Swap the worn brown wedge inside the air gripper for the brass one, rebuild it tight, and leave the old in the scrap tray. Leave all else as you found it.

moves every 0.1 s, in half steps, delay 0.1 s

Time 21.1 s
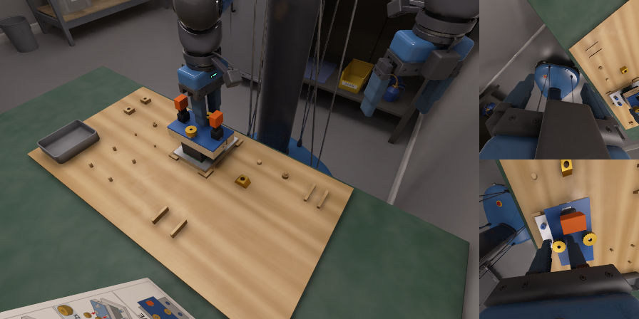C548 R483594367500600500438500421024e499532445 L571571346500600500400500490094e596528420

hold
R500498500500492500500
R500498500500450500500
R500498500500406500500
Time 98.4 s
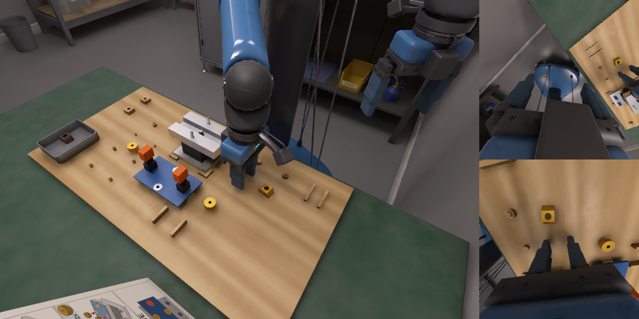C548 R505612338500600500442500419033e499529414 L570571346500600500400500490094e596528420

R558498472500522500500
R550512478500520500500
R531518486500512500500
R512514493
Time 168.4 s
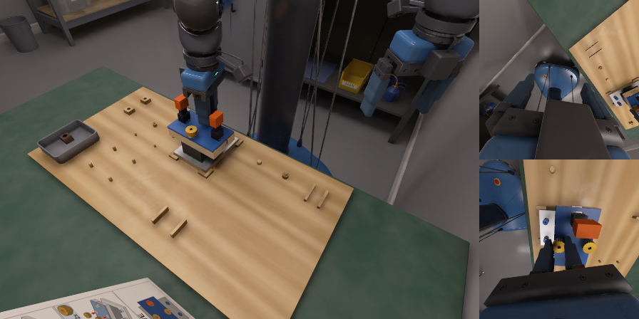C548 R483595367500600500445500417024e499532445 L571571346500600500400500490094e596528420

R500498500500578500500
R500498500500532500500
hold
hold
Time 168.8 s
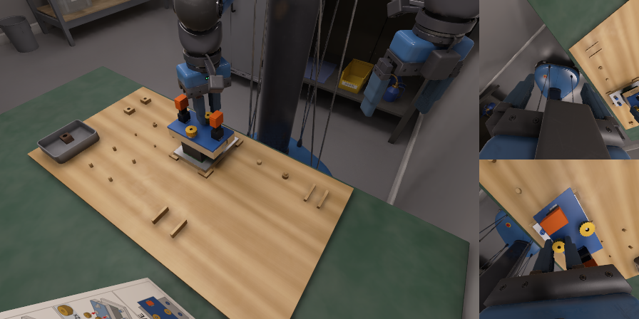C548 R483595367500600500413500450024e499532445 L571571346500600500400500490094e596528420

hold
hold
hold
R500496500
hold
hold
R500496500500500500514
R500496500500500500509
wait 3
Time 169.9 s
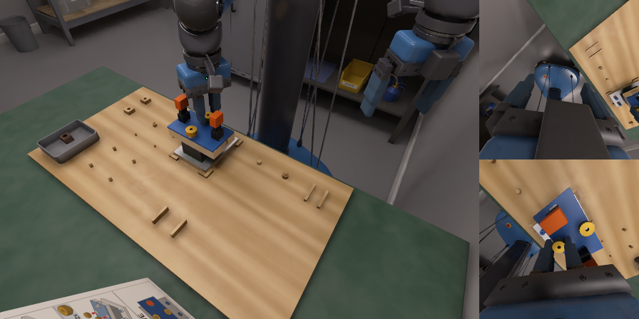C548 R483594367500600500413500450032e499532445 L571571346500600500400500490094e596528420

hold
R501500502500480500500
R500500500500436500500
R500500500500398500500
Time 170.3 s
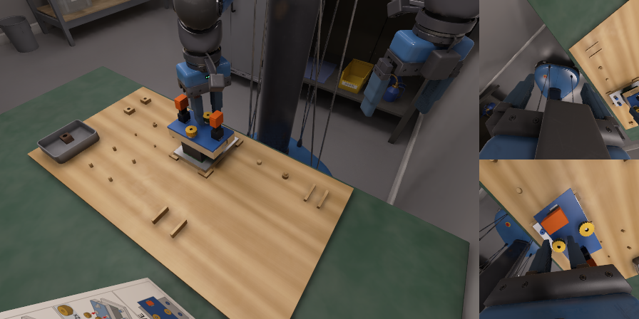C548 R483594367500600500416500445033e499532445 L571571346500600500400500490094e596528420

R500500500500384500500
R501500502500382500500
R501500502500382500500
R500500500500384500500
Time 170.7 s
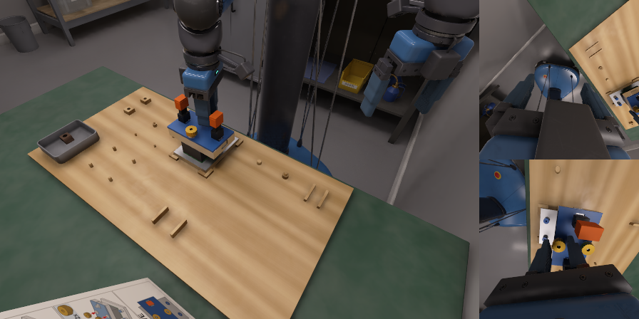C548 R483594367500600500495500400033e499532445 L571571346500600500400500490094e596528420

R500500500500384500500
R500500500500382500500
R500498500500382500500
R500498500500382500500
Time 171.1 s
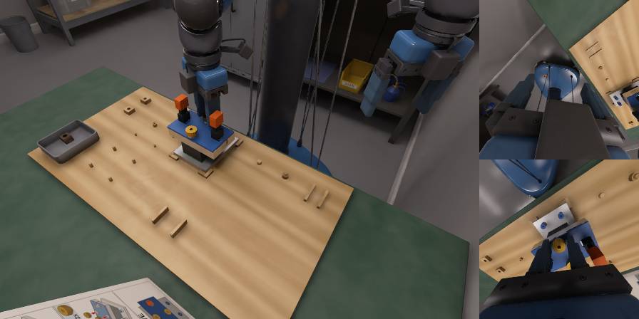C548 R483594367500600500575500434033e499532445 L571571346500600500400500490094e596528420

R500500500500382500500
R500500500500382500500
R500500500500382500500
R498500501501382502500
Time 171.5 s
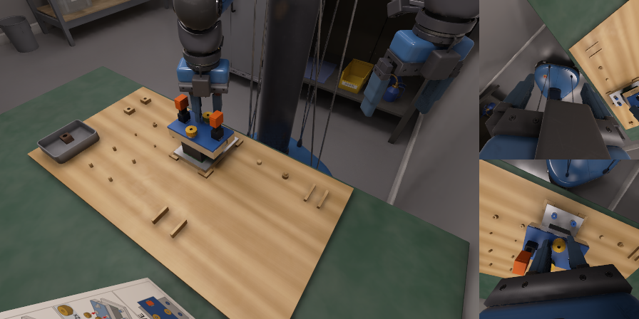C548 R484594367500600500600500506033e499532445 L571571346500600500400500490094e596528420

R498500501499382503500
R500498500500382500500
R501498502500384500500
R500500500500384500500
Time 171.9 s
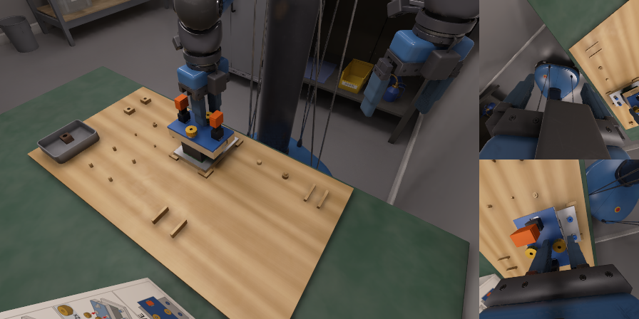C548 R483594367500600500548500588033e499532445 L571571346500600500400500490094e596528420

R500500500500382500500
R500500500500382500500
R500500500500382500500
R500500500500382500500
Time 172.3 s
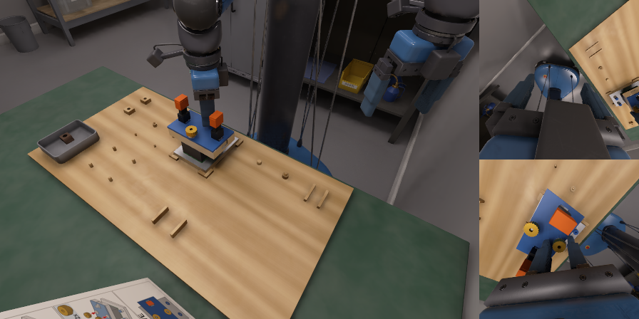C548 R483594367500600500461500592033e499532445 L571571346500600500400500490094e596528420

R500498500500382500500
R501498502500402500500
R500500500498448501500
R500500500500484500500
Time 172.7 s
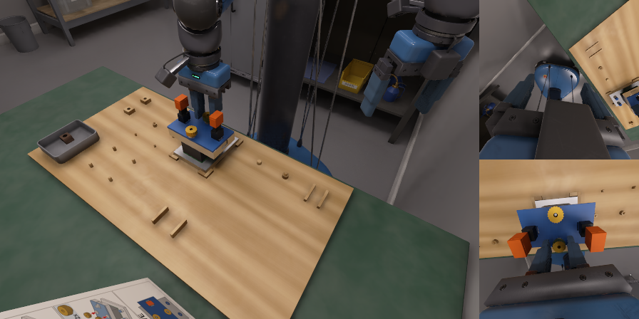C548 R483594367500600500408500539033e499532445 L571571346500600500400500490094e596528420

R500500500500498500500
hold
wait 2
R500498500500500500467
hold
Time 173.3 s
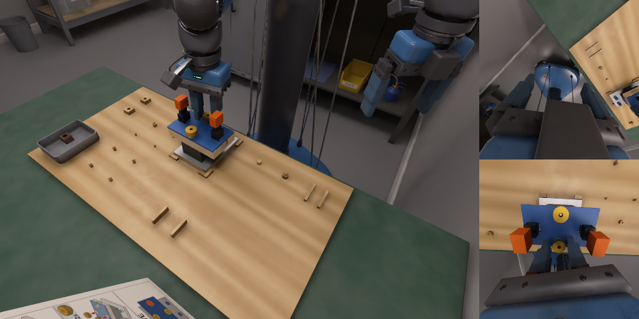C548 R483594367500600500407500537033e499532445 L571571346500600500400500490094e596528420

hold
hold
R500500500500504500500
R500500500500540500500
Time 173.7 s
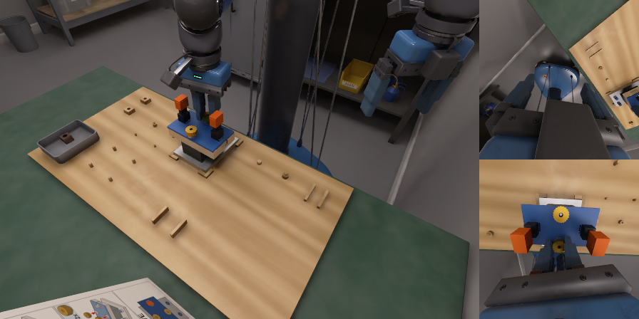C548 R483594367500600500407500537023e499532445 L571571346500600500400500490094e596528420

R500500500500588500500
R500500500500612500500
R500500500500616500500
R500500500500618500500
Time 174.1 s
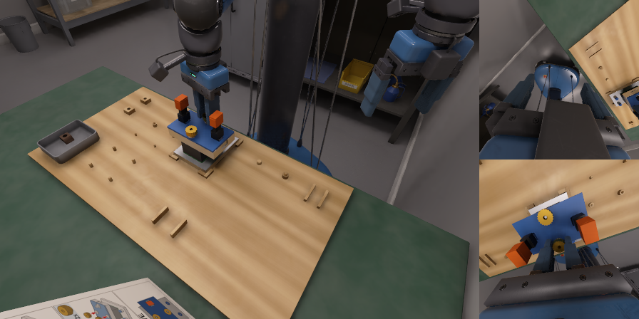C548 R483594367500600500449500586023e499532445 L571571346500600500400500490094e596528420

R500500500500618500500
R500500500500618500500
R500500500500618500500
R500500500500618500500
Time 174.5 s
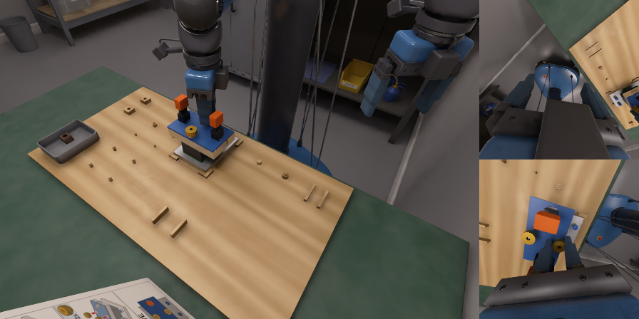C548 R483594367500600500536500593023e499532445 L571571346500600500400500490094e596528420

R500500500500618500500
R500500500500618500500
R500500500500618500500
R500500500498618501500
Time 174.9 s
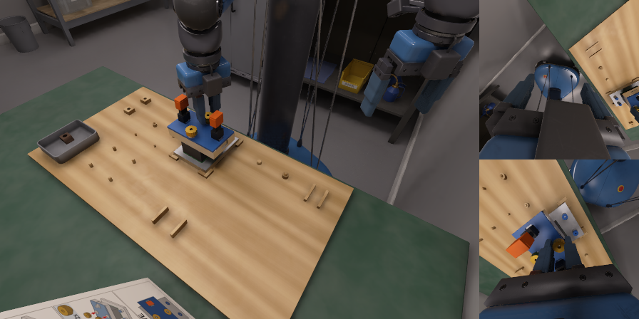C548 R483594367500600500595500530023e499532445 L571571346500600500400500490094e596528420

R500500500498618501500
R500500500500618500500
R500500500500618500500
R500500500500616500500
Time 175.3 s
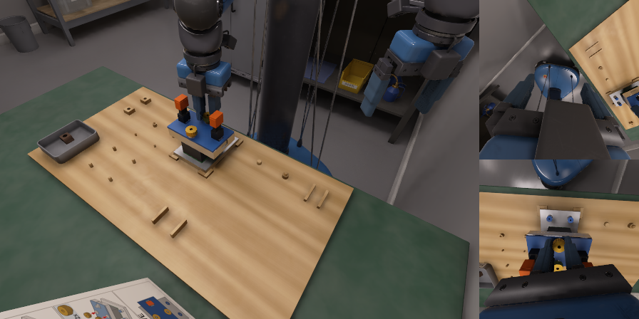C548 R483594367500600500589500454023e499532445 L571571346500600500400500490094e596528420

R500500500500616500500
R500500500500618500500
R500500500500620500500
R500500500500618500500
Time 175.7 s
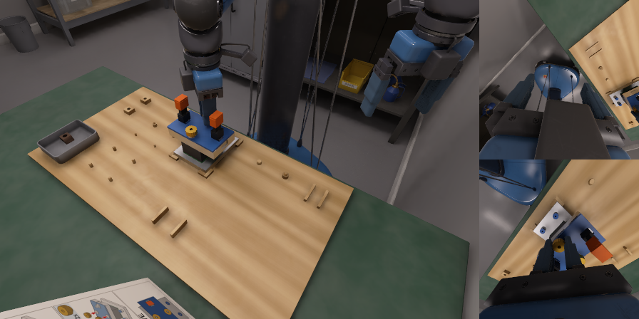C548 R484594367500600500520500402023e499532445 L571571346500600500400500490094e596528420

R500500500500616500500
R498500501500618500500
R498500501500616500500
R500500500500578500500
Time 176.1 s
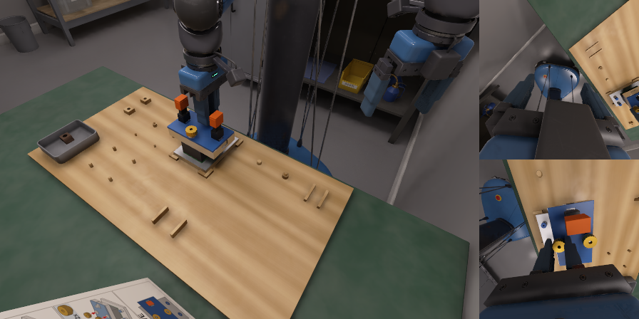C548 R483594367500600500428500431023e499532445 L571571346500600500400500490094e596528420

R500500500500530500500
hold
hold
hold
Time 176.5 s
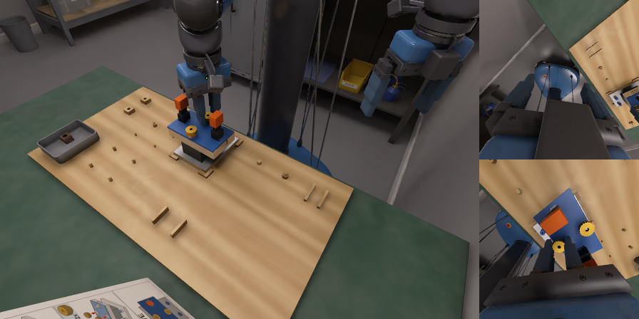C548 R483594367500600500414500450023e499532445 L571571346500600500400500490094e596528420

hold
hold
R498502501
hold
hold
R500502500500500500514
R500502500500500500510
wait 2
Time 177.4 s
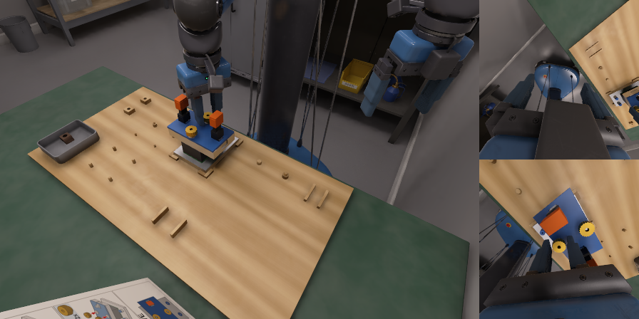C548 R483595367500600500413500450037e499532445 L570571346500600500400500490094e596528420

R500500500498482501500
R501498502498436501500
R501498502500398500500
R500500500500384500500
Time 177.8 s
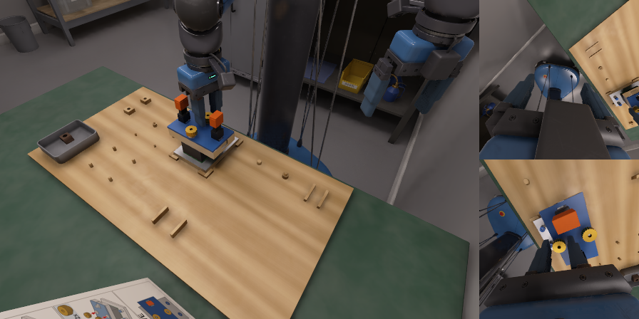C548 R484595367500600500443500418033e499532445 L571571346500600500400500490094e596528420

R499500498500382500500
R500500500500382500500
R500500500500382500500
R498498501501382502500
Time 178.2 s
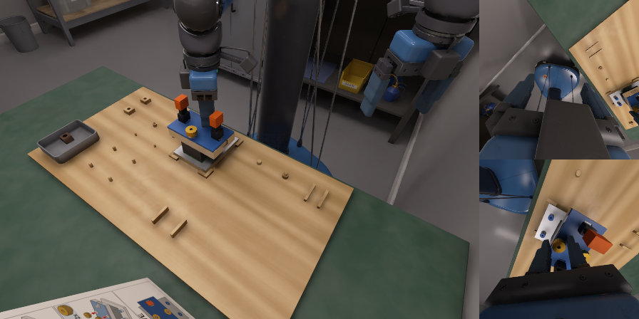C548 R483595367500600500528500404033e499532445 L571571346500600500400500490094e596528420

R500498500501382502500
R500500500500384500500
R500500500500382500500
R501500502500382500500
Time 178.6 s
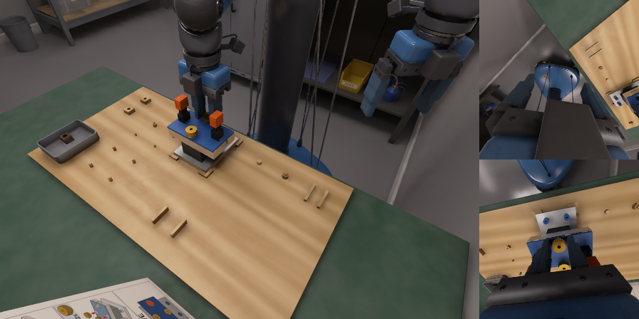C548 R483595367500600500593500462033e499532445 L571571346500600500400500490094e596528420

R501500502500382500500
R500500500500382500500
R500498500501382502500
R500498500501382502500
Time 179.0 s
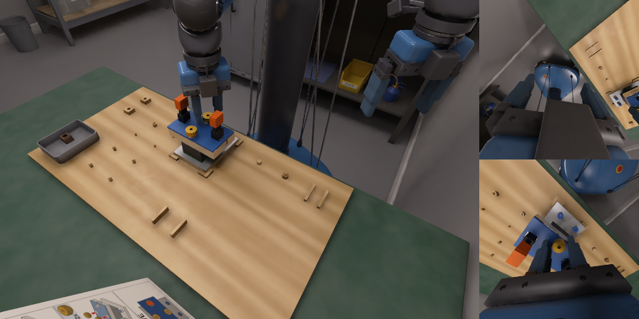C548 R483595367500600500587500549033e499532445 L571571346500600500400500490094e596528420

R500500500500384500500
R500500500500384500500
R500500500500382500500
R500500500500382500500
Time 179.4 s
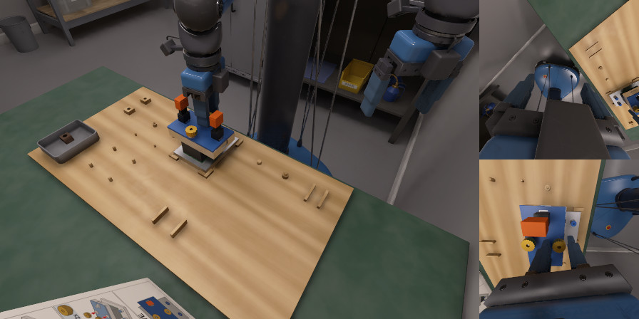C548 R483595367500600500517500599033e499532445 L571571346500600500400500490094e596528420

R500500500500382500500
R500498500500382500500
R500498500500382500500
R500500500498382501500
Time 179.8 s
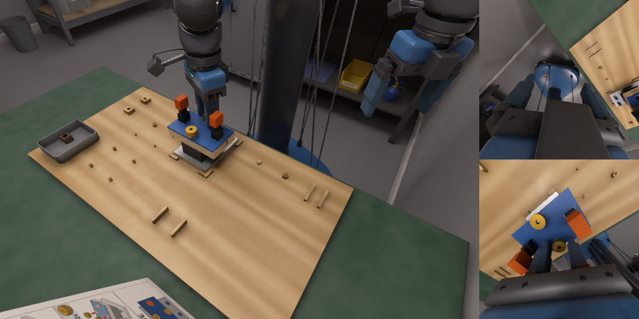C548 R483595367500600500433500574033e499532445 L571571346500600500400500490094e596528420

R500500500498402501500
R501500502500448500500
R500500500500484500500
hold
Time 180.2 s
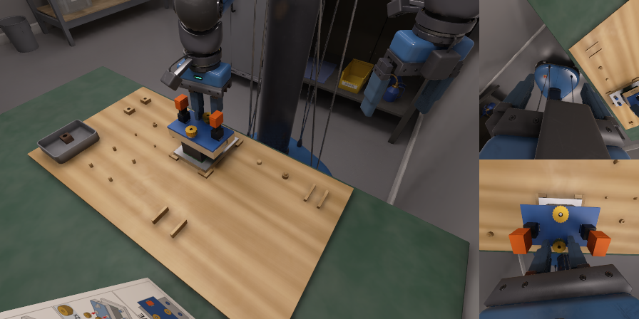C548 R483595367500600500407500537033e499532445 L571571346500600500400500490094e596528420

hold
R499498503500502500467
hold
R500500500
hold
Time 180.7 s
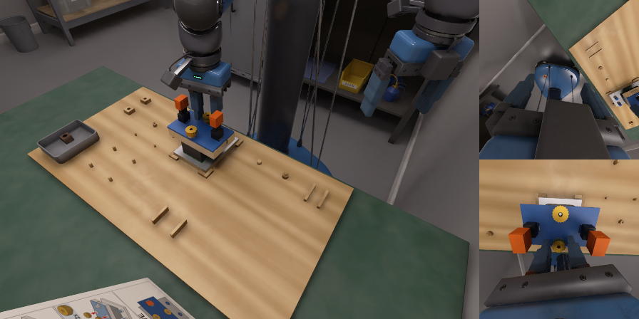C548 R483595367500600500407500537033e499532445 L571571346500600500400500490094e596528420

hold
hold
R500500500500518500500
R500500500500564500500
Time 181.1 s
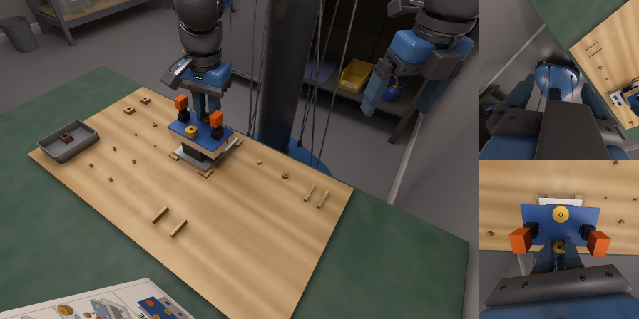C548 R483595367500600500408500539023e499532445 L571571346500600500400500490094e596528420

R500500500500602500500
R500500500500616500500
R500500500499618498500
R500500500499616498500
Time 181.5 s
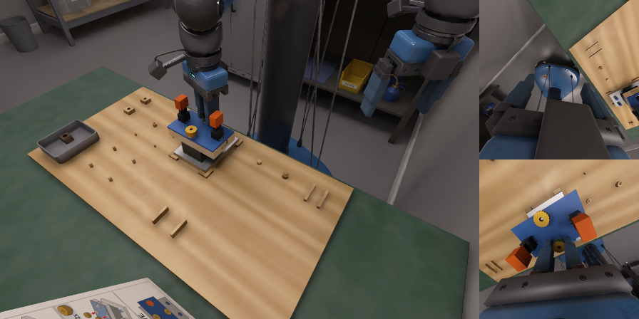C548 R483595367500600500460500591023e499532445 L571571346500600500400500490094e596528420

R500500500500616500500
R500500500500618500500
R500500500499618498500
R500500500499618498500
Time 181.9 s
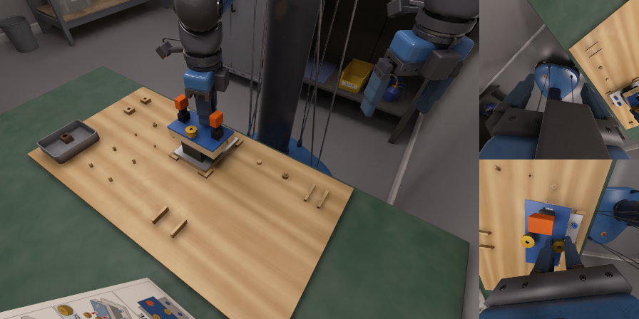C548 R483595367500600500535500593023e499532445 L571571346500600500400500490094e596528420

R500500500500618500500
R500500500500618500500
R500500500500618500500
R500500500500618500500
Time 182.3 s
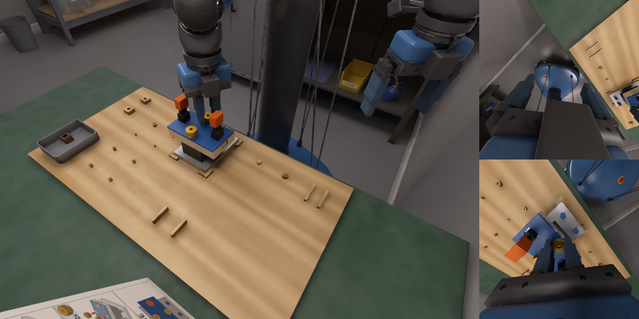C548 R483595367500600500598500519023e499532445 L571571346500600500400500490094e596528420

R500500500500618500500
R500500500500618500500
R500500500500618500500
R500500500500618500500
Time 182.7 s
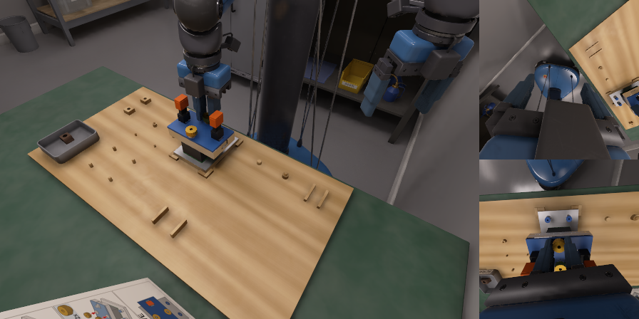C548 R483595367500600500576500436023e499532445 L571571346500600500400500490094e596528420

R500500500500618500500
R500500500500618500500
R500500500500618500500
R500500500500618500500
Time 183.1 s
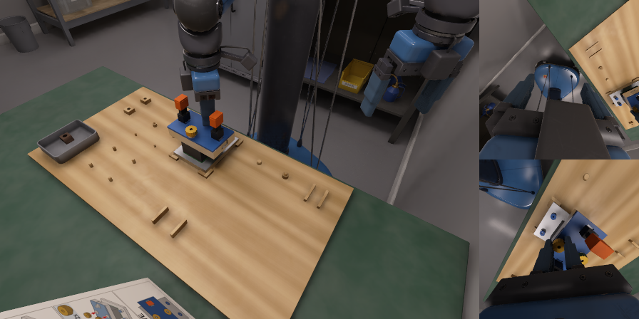C548 R483595367500600500497500400023e499532445 L571571346500600500400500490094e596528420

R500500500500618500500
R500500500500618500500
R500500500500600500500
R500500500500552500500
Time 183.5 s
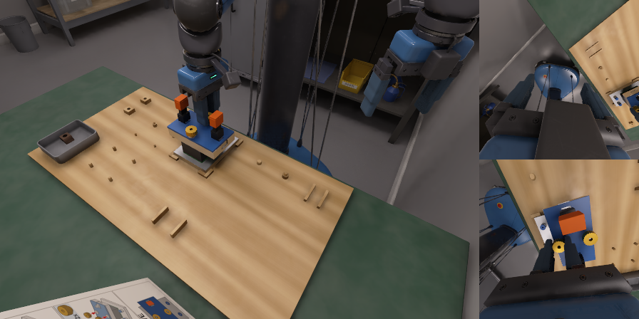C548 R483595367500600500421500438023e499532445 L571571346500600500400500490094e596528420

R500500500500514500500
R500500500500502500500
hold
hold
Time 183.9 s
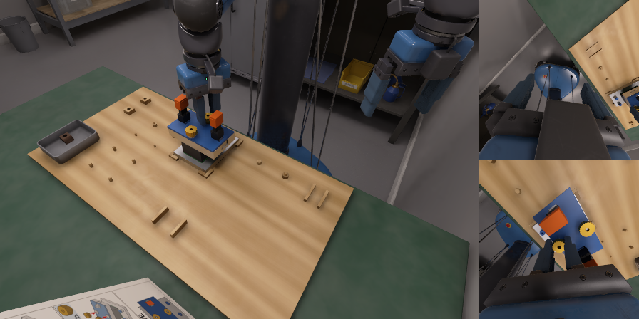C548 R483595367500600500413500450023e499532445 L571571346500600500400500490094e596528420

R500500500500500500515
R500500500500500500510
hold
hold
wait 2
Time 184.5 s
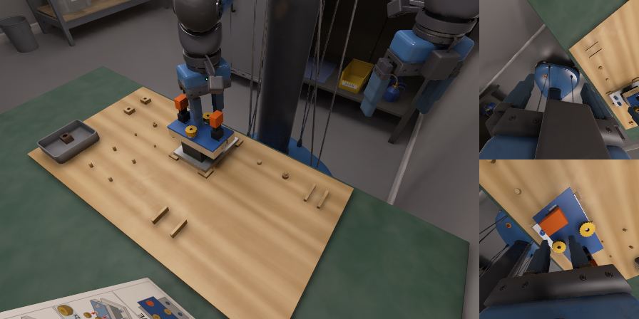C548 R483595367500600500413500450033e499532445 L571571346500600500400500490094e596528420

hold
hold
R500498500500482500500
R500498500500436500500
R500500500500398500500
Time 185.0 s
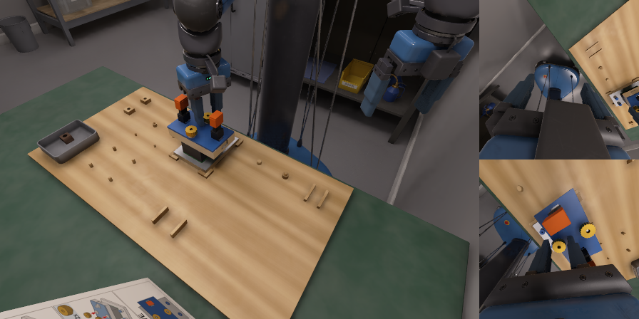C548 R483595367500600500426500433033e499532445 L571571346500600500400500490094e596528420

R500500500500384500500
R500500500500382500500
R500500500500382500500
R501500502500382500500
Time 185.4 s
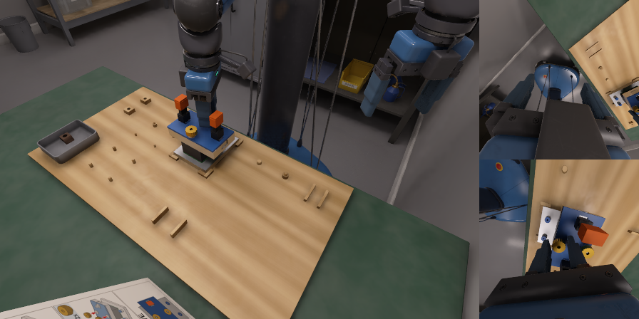C548 R483595367500600500506500400033e499532445 L571571346500600500400500490094e596528420

R501498502500382500500
R500498500500382500500
R500500500500382500500
R500500500500382500500
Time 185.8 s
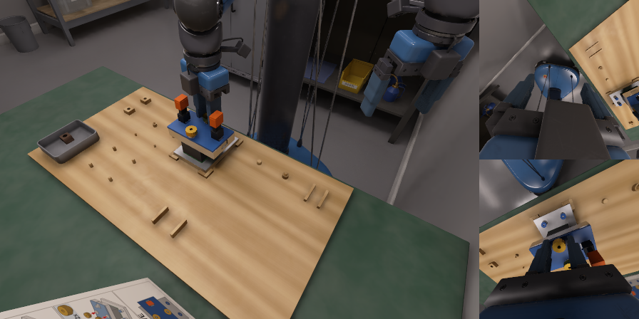C548 R483595367500600500582500442033e499532445 L571571346500600500400500490094e596528420

R500500500500382500500
R500500500500382500500
R500500500500382500500
R500500500500382500500
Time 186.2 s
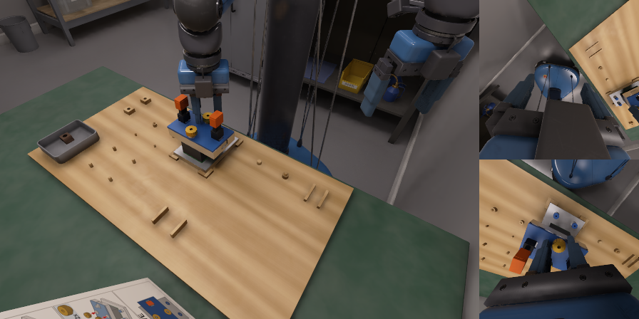C548 R483595367500600500596500528033e499532445 L571571346500600500400500490094e596528420

R498498501500384500500
R498498501500384500500
R500500500498382501500
R500500500498382501500
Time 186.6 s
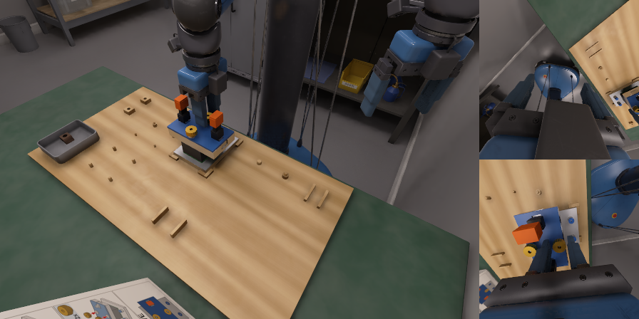C548 R483595367501600500548500588033e499532445 L571571346500600500400500490094e596528420

R501500502501382502500
R500500500501382502500
R500500500500382500500
R500498500500382500500
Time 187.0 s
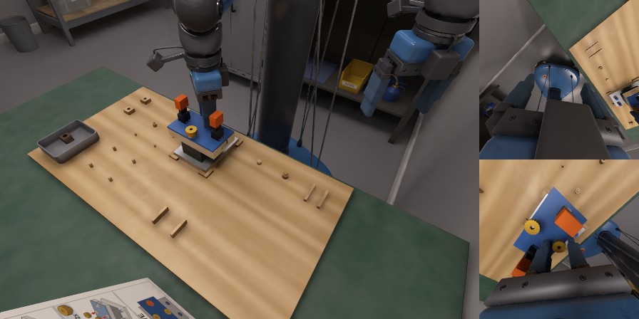C548 R483595367500600500451500587033e499532445 L571571346500600500400500490094e596528420

R500498500500384500500
R500500500500402500500
R500500500500446500500
hold
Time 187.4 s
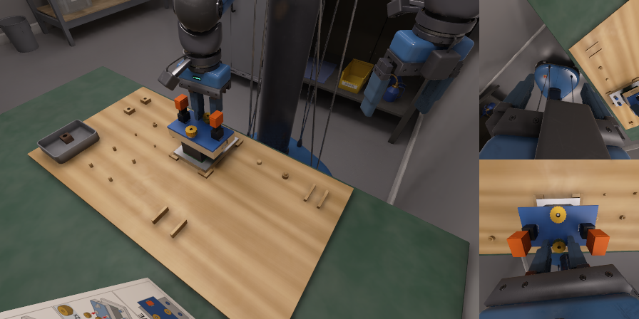C548 R483595367500600500408500539033e499532445 L571571346500600500400500490094e596528420

hold
R500500500500500500467
hold
hold
hold
